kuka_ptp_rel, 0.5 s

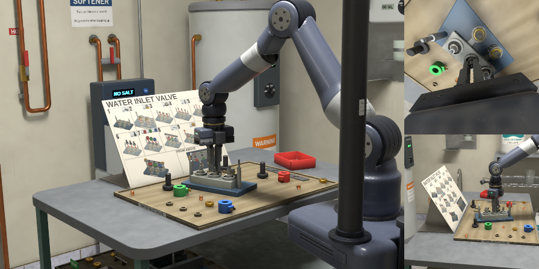R joints -23 43 79 0 58 23, 516 195 79, 0 1 -100, 0 -100 -1, 10. Torso joints 544. Base. Camera -988 910 501, 90 -40 -19, -41 -91 -2

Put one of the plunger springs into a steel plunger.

PTP_REL {A1 0.02, A2 -0.72, A3 -0.13, A4 -0.09, A5 0.86, A6 0.04}
GRIP(22.9)
